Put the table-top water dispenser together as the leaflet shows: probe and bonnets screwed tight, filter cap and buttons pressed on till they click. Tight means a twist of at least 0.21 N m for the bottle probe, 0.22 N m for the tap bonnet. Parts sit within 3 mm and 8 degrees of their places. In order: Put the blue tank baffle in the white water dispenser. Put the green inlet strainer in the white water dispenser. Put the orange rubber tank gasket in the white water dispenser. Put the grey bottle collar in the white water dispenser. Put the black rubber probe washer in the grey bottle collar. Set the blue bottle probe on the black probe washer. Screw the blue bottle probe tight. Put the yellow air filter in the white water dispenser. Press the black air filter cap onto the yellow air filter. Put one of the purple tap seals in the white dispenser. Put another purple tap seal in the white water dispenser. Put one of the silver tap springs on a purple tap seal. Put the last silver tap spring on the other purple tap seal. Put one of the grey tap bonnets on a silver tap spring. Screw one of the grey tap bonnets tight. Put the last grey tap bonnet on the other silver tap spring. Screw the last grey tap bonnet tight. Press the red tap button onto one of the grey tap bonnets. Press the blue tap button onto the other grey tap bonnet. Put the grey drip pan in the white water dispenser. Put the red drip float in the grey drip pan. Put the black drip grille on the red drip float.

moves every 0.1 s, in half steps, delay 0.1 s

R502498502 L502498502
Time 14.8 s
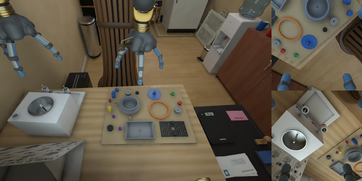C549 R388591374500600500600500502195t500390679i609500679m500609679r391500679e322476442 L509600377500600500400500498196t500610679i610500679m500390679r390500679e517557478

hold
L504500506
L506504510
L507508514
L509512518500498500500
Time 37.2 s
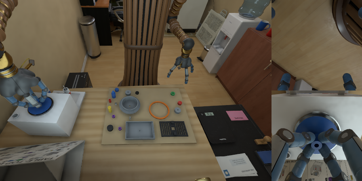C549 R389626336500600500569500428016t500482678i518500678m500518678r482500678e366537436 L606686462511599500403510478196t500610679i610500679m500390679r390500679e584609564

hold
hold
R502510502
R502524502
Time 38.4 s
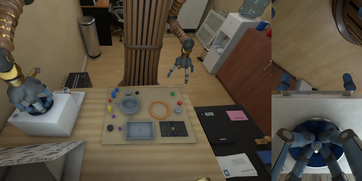C549 R390638336500600500569500428016t500482678i518499678m500518678r482500677e368542435 L606686462511599500403510478196t500610679i610500679m500390679r390500679e584609564

Rt500507496i488501494m499488494r512500494
Rt500503499i496501498m500496498r504500498
Rt500499500i501500500m500501500r499500500
Rt500499500i501500500m500501500
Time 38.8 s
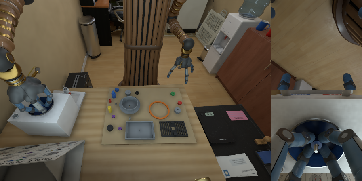C549 R390637336500600500569500428017t500481678i518499678m500518678r481499678e368542435 L606686462511599500403510478196t500610679i610500679m500390679r390500679e584609564

Rr500500499
hold
hold
R502496502t500499499i502500499m500502499r499501499
R502494502r499501500
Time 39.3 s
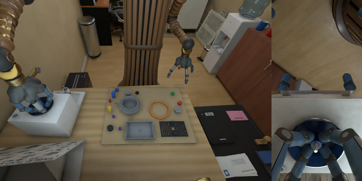C549 R390637336500600500569500428020t500479678i520499678m500519678r480499678e368542435 L606686462511599500403510478196t500610679i610500679m500390679r390500679e584609564

R502492502
hold
Rt500499501i501500501m500501501r499500501
Ri502501501m500502501r499500501
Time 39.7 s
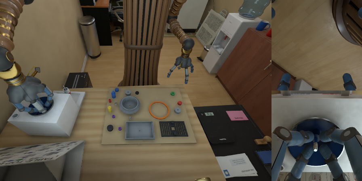C549 R390637336500600500569500428024t500478678i522499678m500522677r478500678e367542435 L606686462511599500403510478196t500610679i610500679m500390679r390500679e584609564

Rt500498501r498500501
Rm500502501
R502494502i501500501r499500500
R502476502
R506456502
R520442509e494468502
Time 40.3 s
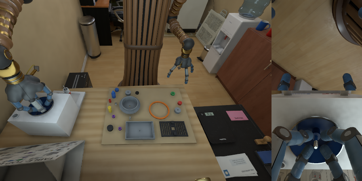C549 R390633336500600500569500428027t500476679i524500679m500523678r477500679e367541435 L606686462511599500403510478196t500610679i610500679m500390679r390500679e584609564

R541440516t500497500i503500500m500503500r497500500e494466502
R569456523t500491500i509500500m500509500r491500500e498480498
R593478530e502492494
R603494532e506500488
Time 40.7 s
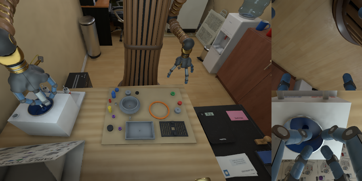C549 R402623340500600500569500428037t500471679i528500679m500528678r472500678e366535436 L606686462511599500403510478196t500610679i610500679m500390679r390500679e584609564

R603502534e509508486
R601506534e513512480
R603508534e515512477
R603510532e519514471
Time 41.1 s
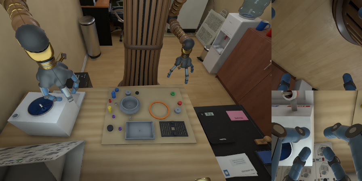C549 R424624347499600500569500428045t500467679i533500679m500532679r468500679e367535433 L606686462511599500403510478196t500610679i610500679m500390679r390500679e584609564

R601512532e521514469
R603512534e525516465
R601514534e530518461
R601514532e534518457
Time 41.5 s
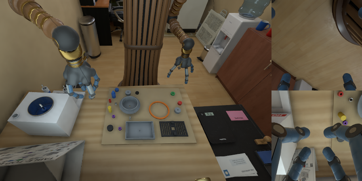C549 R446627354499600500569500428045t500467679i533500679m500532679r468500679e372538426 L606686462511599500403510478196t500610679i610500679m500390679r390500679e584609564

R601514532e536520457
R601516534e542524456
R601516534e546524454
R599516532e552526452
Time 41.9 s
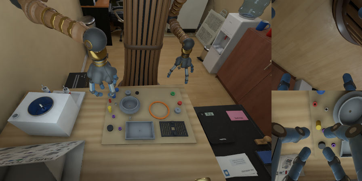C549 R469631361499600500569500428045t500467679i533500679m500532679r468500679e381543416 L606686462511599500403510478196t500610679i610500679m500390679r390500679e584609564

R601518534e554530454
R601518532e560532454
R599518532e564528455
R599520534e570526455
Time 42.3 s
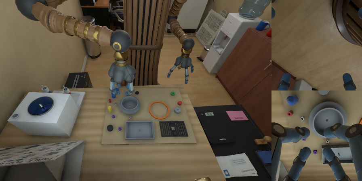C549 R491635368500600500569501428045t500467679i533500679m500532679r468500679e393549405 L606686462511599500403510478196t500610679i610500679m500390679r390500679e584609564

R599520534e574528457
R599522532e576530461
R599522532e580528463
R599522534
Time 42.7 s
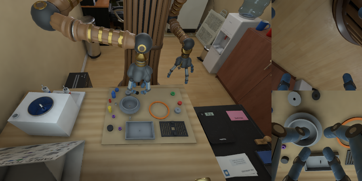C549 R513640374499600500569501428045t500467679i533500679m500532679r468500679e410555396 L606686462511599500403510478196t500610679i610500679m500390679r390500679e584609564

R599522534
R597522532e587528475
R597522532e589524480
R597524532e591524484
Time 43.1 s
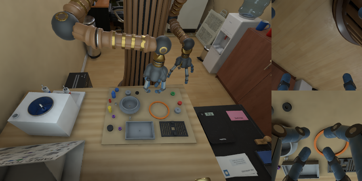C549 R535646381499600500569501428045t500467679i533500679m500532679r468500679e430561389 L606686462511599500403510478196t500610679i610500679m500390679r390500679e584609564

R597524532e593524488
R597526532e592524494
R595526532e592524500
R589526532e588520504
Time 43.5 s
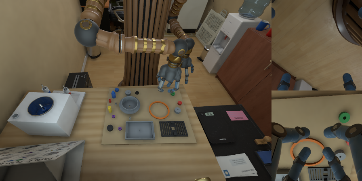C549 R557652388499600501569501428045t500467679i533500679m500532679r468500679e452566386 L606686462511599500403510478196t500610679i610500679m500390679r390500679e584609565

R581526529e580520507
R561524520e560516508
R541522514e540512508
R520512507
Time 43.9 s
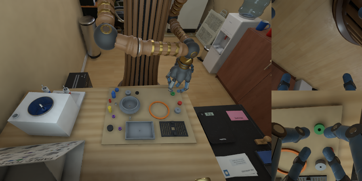C549 R573658393499600501569501428045t500467679i533500679m500532679r468500679e470570387 L606686462510599500403510478196t500610679i610500679m500390679r390500679e584609564

hold
R498496502
hold
hold
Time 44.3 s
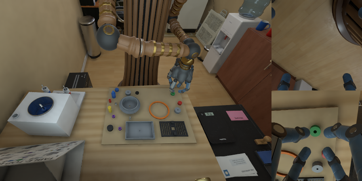C549 R575659394500600500569501428045t500467679i533500679m500532679r468500679e473571388 L606686462510599500403510478196t500610679i610500679m500390679r390500679e584609564

hold
R496500502
hold
hold
hold
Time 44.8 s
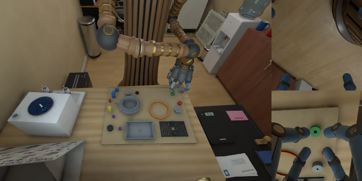C549 R574659394500600500569500428045t500467679i533500679m500532679r468500679e472571388 L606686462510599500403510478196t500610679i610500679m500390679r390500679e584609564

R496510502
R496522502
R496530500
R496534502
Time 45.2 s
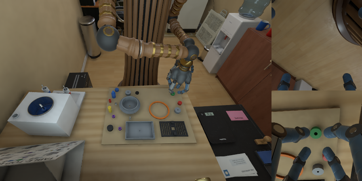C549 R574662394500600500569501428045t500467679i533500679m500532679r468500679e472573388 L606686462510599500403510478196t500610679i610500679m500390679r390500679e584609564

R496534502
R496528502
R498514502e500502500
hold
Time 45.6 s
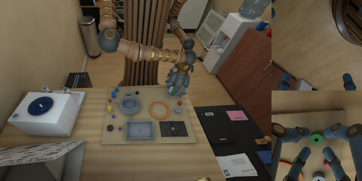C549 R574669394500600501569501428045t500467679i533500679m500532679r468500679e472576390 L606686462510599500403510478196t500610679i610500679m500390679r390500679e584609564

hold
hold
R498500502
R498502502
R498504502
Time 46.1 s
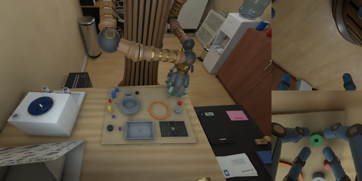C549 R574670394500600500569500428045t500467679i533500679m500532679r468500679e473576390 L606686462510599500403510478196t500610679i610500679m500390679r390500679e584609564

R498506502
R498508502
R498508502
R500506502
